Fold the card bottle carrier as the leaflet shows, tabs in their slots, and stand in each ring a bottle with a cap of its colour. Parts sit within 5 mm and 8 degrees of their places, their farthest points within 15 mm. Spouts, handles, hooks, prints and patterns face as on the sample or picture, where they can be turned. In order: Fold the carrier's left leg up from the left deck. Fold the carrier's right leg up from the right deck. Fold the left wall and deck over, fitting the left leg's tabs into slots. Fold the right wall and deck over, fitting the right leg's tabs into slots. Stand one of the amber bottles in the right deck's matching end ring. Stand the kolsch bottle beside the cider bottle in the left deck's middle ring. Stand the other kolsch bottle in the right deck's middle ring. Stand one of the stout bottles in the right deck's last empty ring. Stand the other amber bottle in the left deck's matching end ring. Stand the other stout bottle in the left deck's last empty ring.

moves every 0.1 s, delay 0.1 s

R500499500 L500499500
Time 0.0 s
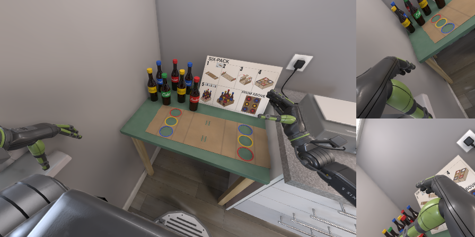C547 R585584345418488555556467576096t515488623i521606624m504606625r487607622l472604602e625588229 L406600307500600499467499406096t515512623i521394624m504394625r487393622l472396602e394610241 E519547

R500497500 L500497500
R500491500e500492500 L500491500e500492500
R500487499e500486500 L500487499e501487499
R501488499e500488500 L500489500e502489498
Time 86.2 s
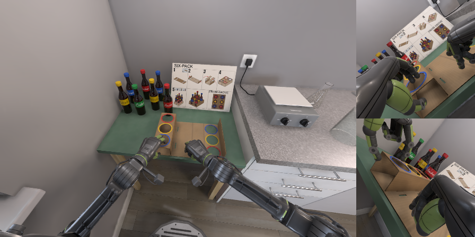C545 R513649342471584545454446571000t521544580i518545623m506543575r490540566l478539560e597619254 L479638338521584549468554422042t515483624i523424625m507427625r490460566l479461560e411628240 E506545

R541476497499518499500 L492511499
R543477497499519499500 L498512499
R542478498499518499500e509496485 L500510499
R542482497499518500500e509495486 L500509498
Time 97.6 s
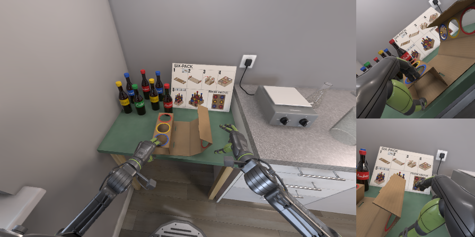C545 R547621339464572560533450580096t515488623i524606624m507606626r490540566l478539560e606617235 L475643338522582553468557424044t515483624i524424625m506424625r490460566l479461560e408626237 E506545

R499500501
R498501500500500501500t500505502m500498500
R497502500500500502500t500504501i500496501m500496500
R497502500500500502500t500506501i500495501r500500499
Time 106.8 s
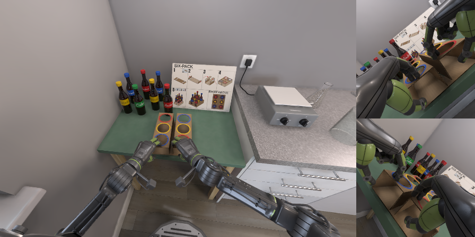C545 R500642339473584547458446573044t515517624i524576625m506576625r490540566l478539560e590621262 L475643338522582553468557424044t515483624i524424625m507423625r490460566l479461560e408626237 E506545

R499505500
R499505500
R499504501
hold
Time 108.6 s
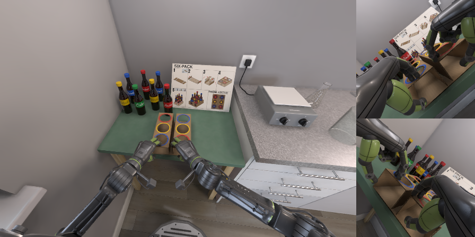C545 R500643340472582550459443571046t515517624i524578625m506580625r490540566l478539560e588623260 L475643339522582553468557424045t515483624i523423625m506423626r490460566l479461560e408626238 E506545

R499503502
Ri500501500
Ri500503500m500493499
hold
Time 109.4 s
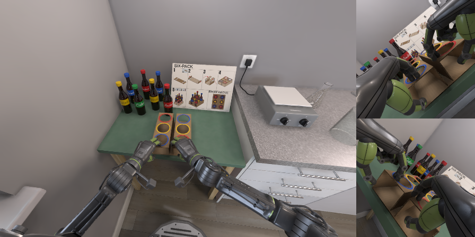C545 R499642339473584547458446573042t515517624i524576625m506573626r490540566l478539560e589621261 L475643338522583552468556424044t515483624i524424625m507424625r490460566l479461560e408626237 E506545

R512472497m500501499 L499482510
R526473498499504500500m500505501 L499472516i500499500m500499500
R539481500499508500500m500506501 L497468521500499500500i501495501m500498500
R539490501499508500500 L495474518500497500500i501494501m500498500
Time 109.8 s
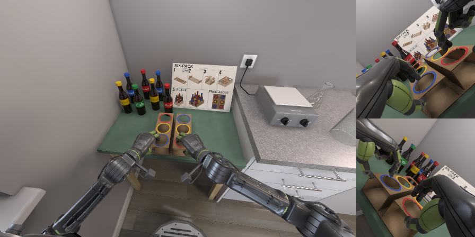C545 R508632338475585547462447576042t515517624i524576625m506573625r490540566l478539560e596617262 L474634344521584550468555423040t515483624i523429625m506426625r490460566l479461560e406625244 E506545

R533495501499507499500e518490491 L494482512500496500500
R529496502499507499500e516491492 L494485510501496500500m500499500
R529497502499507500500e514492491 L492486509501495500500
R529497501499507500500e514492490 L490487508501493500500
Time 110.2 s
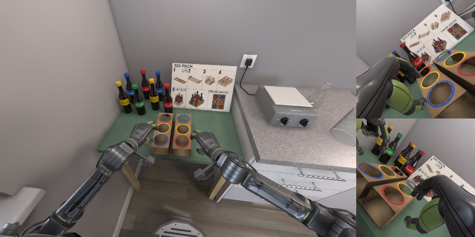C545 R523630339481586548470449580044t515517624i524576625m506576625r490540566l478539560e604612258 L471626350518584552472555421044t515483624i524424625m506424626r490460566l479461560e406625252 E506545

R529497502499507499500e513491490 L489489506501492500500
R529497502499507499500e512491491 L488490506501492500500
R529497502499507500500e513490491 L488490506501491500500
R529497502499507500500e512490491 L488490506501491500500
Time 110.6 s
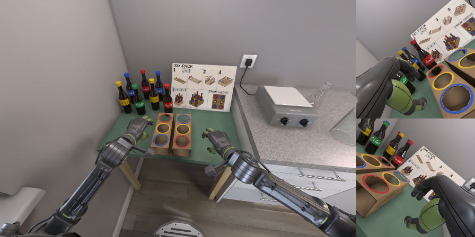C545 R536629340487587548479450584044t515517624i524576625m506576625r490540566l478539560e610608253 L465622354512583554482556419044t515483624i524424625m506424626r490460566l479461560e409626254 E506545

R528497501500507499500e511490491 L487490506501491500500
R528497501500507499500 L487491506501491500500
R530497502499508499500 L487490506501491500500
R538496503498509500500 L487490506501490500500
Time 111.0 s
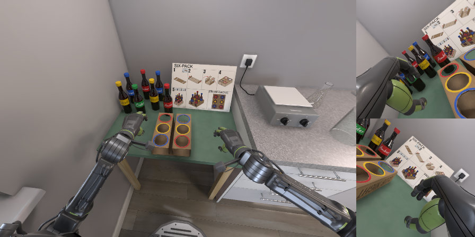C545 R551628341494587548489451587044t515517624i524576625m506576625r490540566l478539560e617603248 L459617357503582557495557418044t515483624i524424625m506424626r490460566l479461560e415628257 E506545

R545496503498510500500 L488491506501491500500
R536497503499509499500 L493494503500495500500
R522497502500506499500 L497497500500498500500
R509498500
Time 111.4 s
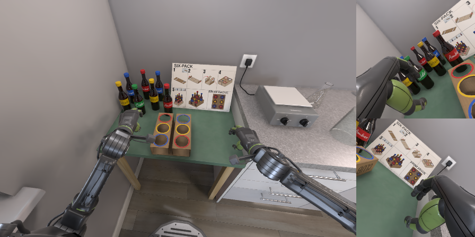C545 R567627342500588547500453588044t515517624i524576625m506576625r490540566l478539560e621597243 L455615359498582557502557418044t515483624i524424625m506424626r490460566l479461560e418629259 E506545

R502499499
hold
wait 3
R499498498 L499498498
R499497497 L499498497
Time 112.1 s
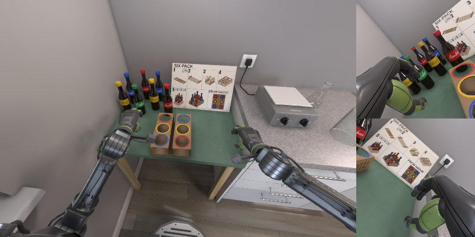C545 R568627342500588547500453588044t515517624i524576625m506576625r490540566l478539560e622597243 L455615359498582557502557418044t515483624i524424625m506424626r490460566l479461560e418629259 E506545

hold
hold
hold
R499499499 L501492502
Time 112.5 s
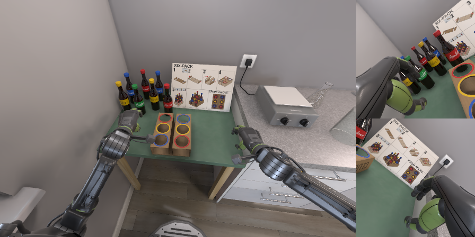C545 R568626342500588547500453588044t515517624i524576625m506576625r490540566l478539560e622596243 L455614359498582557502557418044t515483624i524424625m506424626r490460566l479461560e418629259 E506545

L503483506
L506472512
L508464518499500499500
L509464522498500497500
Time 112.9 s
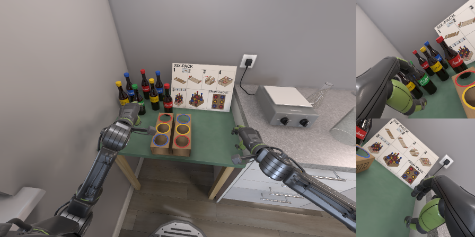C545 R568626342500588547500453588044t515517624i524576625m506576625r490540566l478539560e622596243 L458605363498582557502557418044t515483624i524424625m506424626r490460566l479461560e420628266 E506545

L510471523496499494500
L510480524494499490500
L509487526492499487500
L509492527491498486500
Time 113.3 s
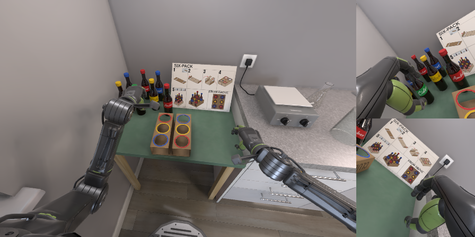C545 R568626342500588547500453588044t515517624i524576625m506576625r490540566l478539560e622596242 L462595374507586551509550414044t515483624i524424625m506424626r490460566l479461560e428622285 E506545

L510494527491498486500e516483527
L511495527491499486500e505479526
L509495527490498485500e503477525
L509495527491498485500e502476523
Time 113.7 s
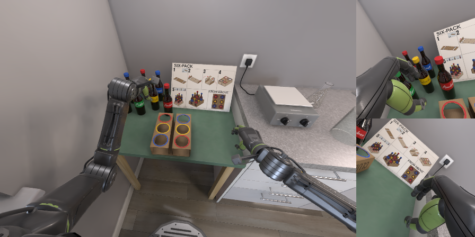C545 R568626342500588547500453588044t515517624i524576625m506576625r490540566l478539560e622596242 L469593387527589535522530407044t515483624i524424625m506424626r490460566l479461560e435611300 E506545

L510495527491499486500e503476522
L509495528491498486500e501474521
L510495528491498485500e503473520
L510497528492498487500e503473518
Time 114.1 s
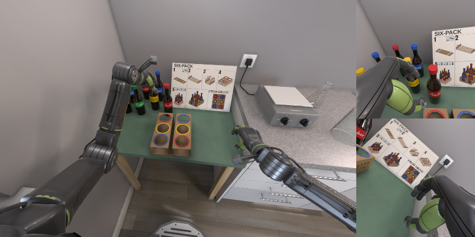C545 R568626341500588547500453588044t515517624i524576625m506576625r490540566l478539560e622596242 L474591398544587524528513405044t515483624i524424625m506424626r490460566l479461560e436603307 E506545

L512501528494499490500e505474516
L512506531496499494500e506473514
L513510531499499497500e510475513
L510509525
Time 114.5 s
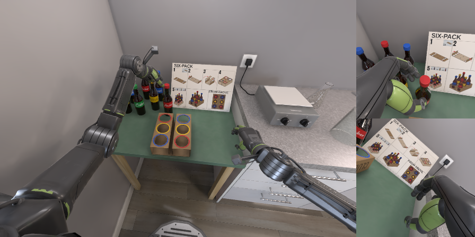C545 R568626341500588547500453588044t515517624i524576625m506576625r490540566l478539560e622596242 L481593413555582517530500405044t515483624i524424625m506424626r490460566l479461560e439588316 E506545

L507507517501500500500
L503503507
hold
L499499499
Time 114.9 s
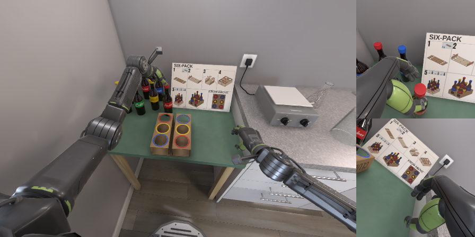C545 R567626341500588547500453588044t515517624i524576625m506576625r490540566l478539560e622596242 L483595418555582517530500405044t515483624i524424625m506424626r490460566l479461560e442584317 E506545

hold
hold
L500505501
L501512504t500499500i500501500m500501500
L502519503t500494500i500503500m500503499r500500499l500500499
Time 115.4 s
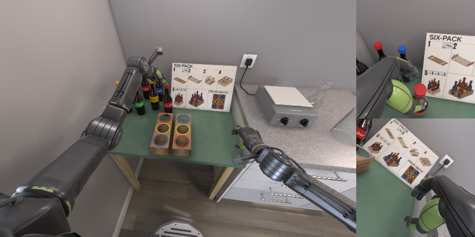C545 R568626341500588547500453588044t515517624i524576625m506576625r490540566l478539560e622596242 L483597419555582518530500405044t515483624i524424625m506424626r490460566l479461560e443584317 E506545

L503523501t500495500i500505500m500505500r500500501
L502523500t500496500i500505500m500505500r500500501
L502517500t500497500i500505500m500505500l501500500
L501509500t500497500i500505500m500505500
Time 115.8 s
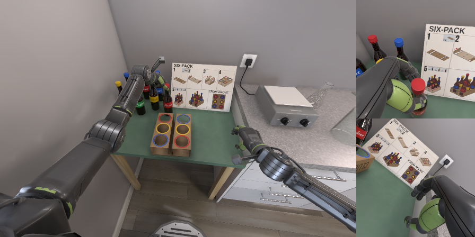C545 R568626341500588547500453588044t515517624i524576625m506576625r490540566l478539560e622596242 L485606420555582518530500405034t515478624i524429625m506428625r490460566l478461559e444587316 E506545

Lt500497500i500505500m500505500
Lt500497500i500505500m500505500r500500499
L499498498t500497500i500505500m500505500
Lt500496500i500505500m500500499
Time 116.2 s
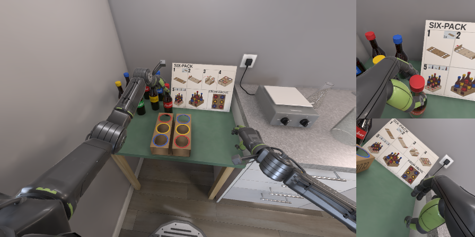C545 R568626341500588547500453588044t515517624i524576625m506576625r490540566l478539560e622596242 L485609420555582518530501405024t515474624i524436625m506434626r490460566l479461559e445587316 E506545

Li500505500m500499500
Lt499500500i500501500m500501500
Lt500493498i499504498m500506498r500500499
Lt501486496i498508497m499509497r500500497l500500498
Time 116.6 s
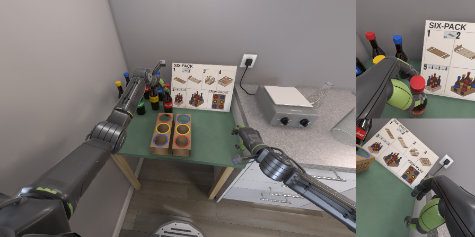C545 R568626341500588547500453588044t515517624i524576625m506576625r490540566l478539560e622596242 L485609420555582518530500405022t515473624i524438626m507435626r490460566l479461559e445588316 E506545

Lt502480494i498510496m499510496
Lr500500497l501500497
Lr500500497
Lr500500497l501499498
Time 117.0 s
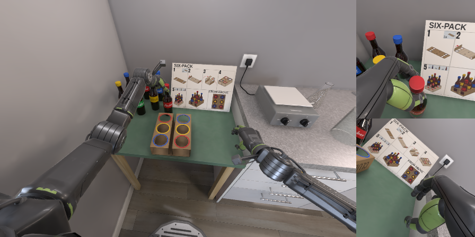C545 R568626341500588547500453588044t515517624i524576625m506576625r490540566l478539560e622596242 L485609420555582518530501405018t515471624i524440625m506436625r490460563l479461556e445588316 E506545

Lr500500497l500500498
L499498498
L498498498r500499497l500500498
hold
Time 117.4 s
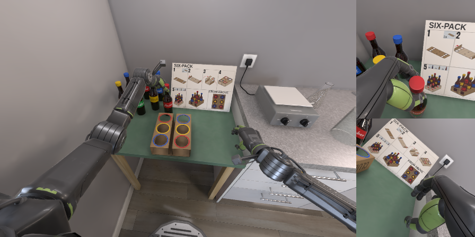C545 R568626341500588547500453588044t515517624i524576625m506576625r490540566l478539560e622596242 L485609420554582518530500405018t515471624i524440625m506436625r490460559l479461554e445588316 E506545

hold
Lr499499498l500499499
hold
L499496499
L499493499r500498499l500499499
L500485498
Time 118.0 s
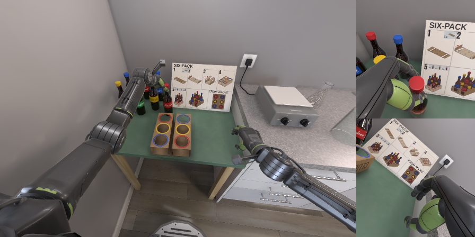C545 R568626341500588547500453588044t515517624i524576625m506576625r490540566l478539560e622596242 L485608420554582517530500405018t515471624i524440625m506436625r490458556l478459552e445588316 E506545

L500475498
L499466498
L498459498
L500459494
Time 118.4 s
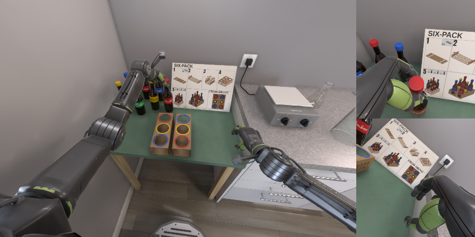C545 R568626341500588547500453588044t515517624i524576625m506576625r490540566l478539560e622596241 L485598420554582518530500405018t515471624i523440625m506436625r490457556l478459551e445584317 E506545

L503466487500502499500
L506478476500504500500
L509488464500505500500e485518493
L512495456500506500500e479522490
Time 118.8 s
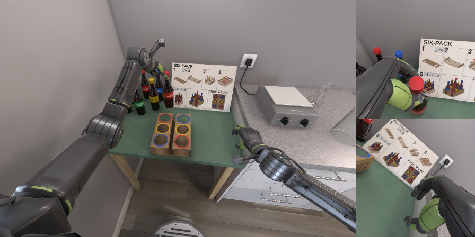C545 R568626341500588547500453588044t515517624i524576625m506576625r490540566l478539560e622596241 L488586412555582516527501404018t514471624i523440625m506436625r490457556l478459551e444583317 E506545

L513497454500508500500e483521489
L514498454499508500500e490520489
L514499454499507500500e493519489
L514499454499507499500
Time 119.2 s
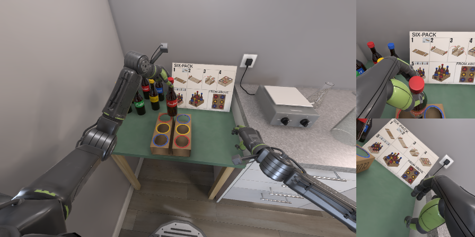C545 R568626341500588547500453588044t515517624i524576625m506576625r490540566l478539560e622596242 L494586392556582510517501401018t515471624i523440625m506436625r490457556l478459551e436592313 E506545

L514498454499508499500
R499499499 L514498454500508500500
L514498454500507500500
L513499455499507500500
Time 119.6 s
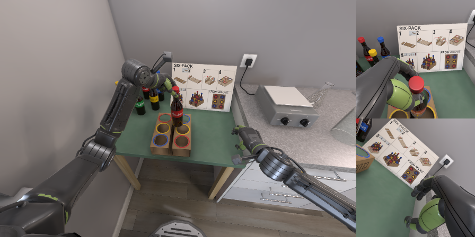C545 R568626341500588547500453588044t515517624i524576625m506576625r490540566l478539560e622596242 L500586372557582504507501400018t515471624i523440625m506436625r490457556l478459551e434600308 E506545

L513499457499507500500
L511498463500506500500
L509498470500505500500
L506498478499504500500
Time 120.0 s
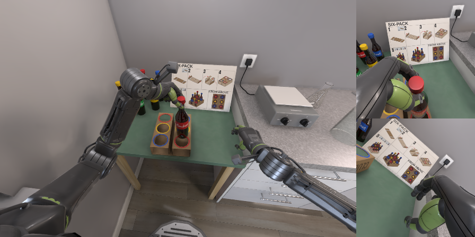C545 R568626341500588547500453588044t515517624i524576625m506576625r490540566l478539560e622596242 L506586354557582499497501400018t515471624i523440625m506436625r490457556l478459551e435606304 E506545

L504498486
L501498493500501500500
L499498497
hold
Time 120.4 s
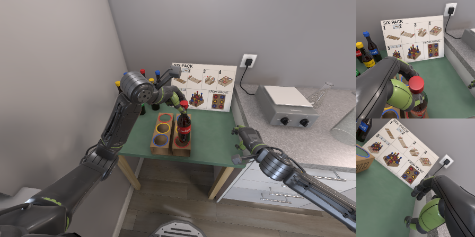C545 R568626342500588547500453588044t515517624i524576625m506576625r490540566l478539560e622596242 L507586350557582497495500400018t515471624i523440625m506436625r490457556l478459551e435607304 E506545

hold
L497498498500501499500
L495500498500502499500
L495501498500502500500
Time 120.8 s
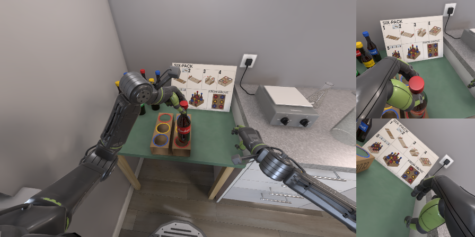C545 R567626341500588547500453588044t515517624i524576625m506576625r490540566l478539560e622596242 L507586350558582497494500400018t515471624i523440625m506436625r490457556l478459551e435607303 E506545

L495501498
L495500498500501500500
L495501497500502500500
L495501497500502500500t503480494i499508498
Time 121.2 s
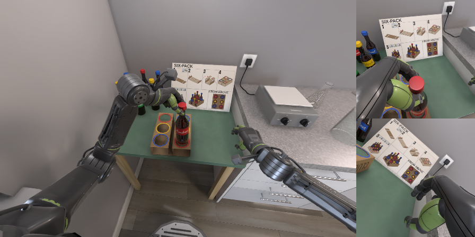C545 R568626341500588547500453588044t515517624i524576625m506576625r490540566l478539560e622596242 L505588349557582495491500400018t515471624i523440625m506436625r490457556l478459551e433608302 E506545

L495500498
L497499499501501499500
L498498499
L498497498500500500500
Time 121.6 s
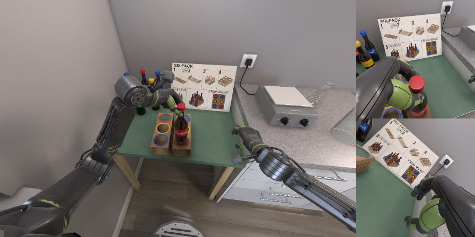C545 R568626341500588547500453588044t515517624i524576625m506576625r490540566l478539560e622596242 L504589349557582494489500401018t515471624i524440625m506436625r490457556l478459551e432609301 E506545

L499497498
hold
hold
hold
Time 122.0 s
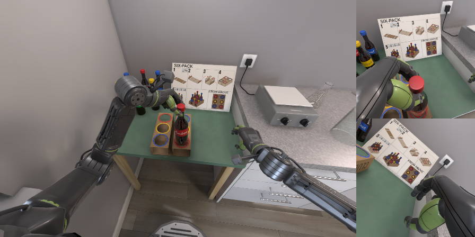C545 R568626341500588547500453588044t515517624i524576625m506576625r490540566l478539560e622596242 L504589349557582494490500401018t515471624i524440625m506436625r490457556l478459551e432609301 E506545

L499498500
L499499500
hold
L499499500
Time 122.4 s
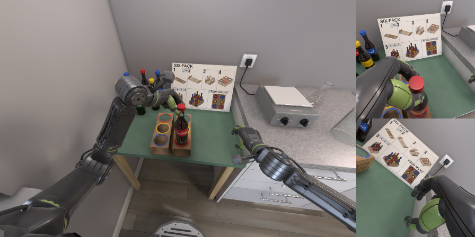C545 R568626341500588547500453588044t515517624i524576625m506576625r490540566l478539560e622596242 L504589349557582494490500401018t515471624i524440625m506436625r490457556l478459551e432609301 E506545

hold
L499499500t503481494i498509497
hold
L499499500
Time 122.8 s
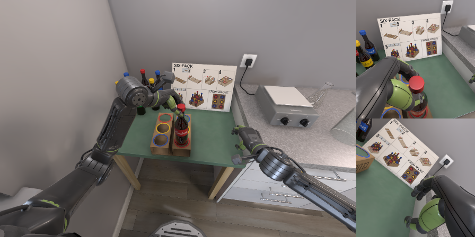C545 R568626341500588547500453588044t515517624i524576625m506576625r490540566l478539560e622596242 L504590349557582494490500401018t515471624i524440625m506436625r490457556l478459551e432609301 E506545

L499501499
L498504499
L498505499
L498505499
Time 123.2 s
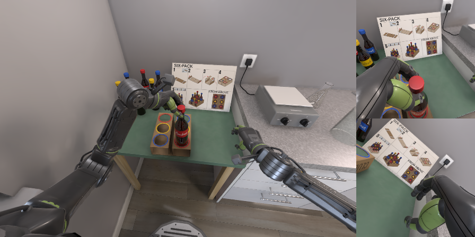C545 R568626341500588547500453588044t515517624i524576625m506576625r490540566l478539560e622596242 L504592350557582494490500401018t515471624i523440625m506436625r490457556l478459551e431611299 E506545

L499502499
L499499499
hold
hold
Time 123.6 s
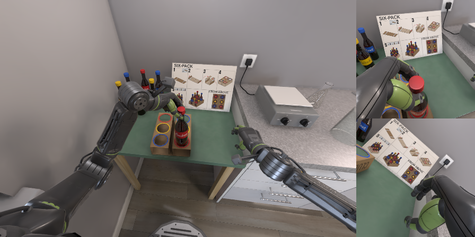C545 R568626341500588547500453588044t515517624i524576625m506576625r490540566l478539560e622596242 L504594350557582494490500401018t515471624i523440625m506436625r490457556l478459551e431611299 E506545

L498504499
L498512499
L498519498
L498521499
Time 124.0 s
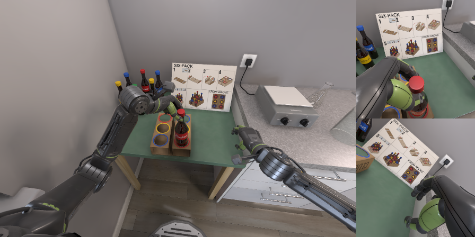C545 R568626341500588547500453588044t515517624i524576625m506576625r490540566l478539560e622596242 L504598350557582494490500401018t515471624i523440625m506436625r490457556l478459551e430613297 E506545

L498518499
L498513499
L499508499
L499505499
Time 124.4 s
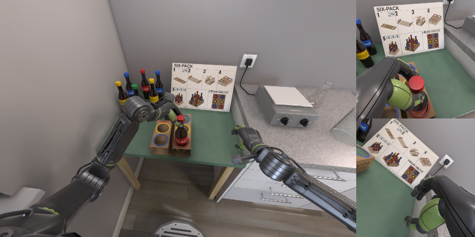C545 R568626342500588547500453588044t515517624i524576625m506576625r490540566l478539560e622596242 L504606350557582494490500401018t515471624i523440625m506436625r490457556l478459551e428617291 E506545

hold
hold
hold
L499499498t501490497i499505498m500505498
Lt501500500i500501500m500501500
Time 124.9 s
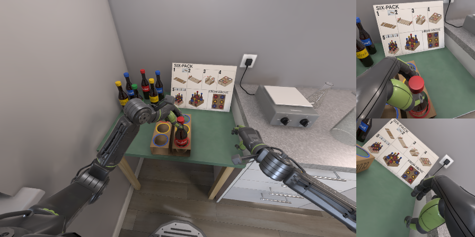C545 R568626342500588547500453588044t515517624i524576625m506576625r490540566l478539560e622596242 L504608350557582494490500401018t515471624i523439625m506436625r490457556l478459551e428618290 E506545

L499498499t500502500i500498500m500498500
Lt500504500i500496500m500496500
Lt500509500i500486500m500489500r500501502l500501501
Lt500510500i500486500r500503503l500501504
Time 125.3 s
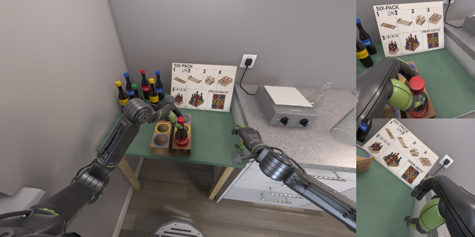C545 R568626342500588547500453588044t515517624i524576625m506576625r490540566l478539560e622596242 L504607350557582494490500401026t515475624i524436625m506433625r490457556l478459551e428618291 E506545

Lt500506500i500491500r500501505l500501503
Lr500501503l501501505
Lr500500502l501501504
Lt500499500r500501505l501501504
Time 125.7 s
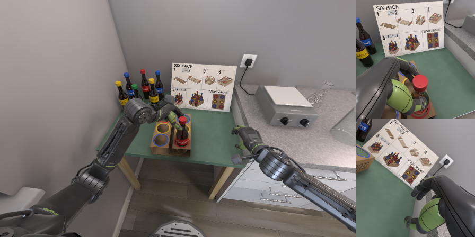C545 R568626342500588547500453588044t515517624i524576625m506576625r490540566l478539560e622596242 L504607350557582494490500401043t515482624i524424626m506424626r490459561l478461557e428618291 E506545

hold
Lr500501503
Lr500500502
L499498499r500500501
hold
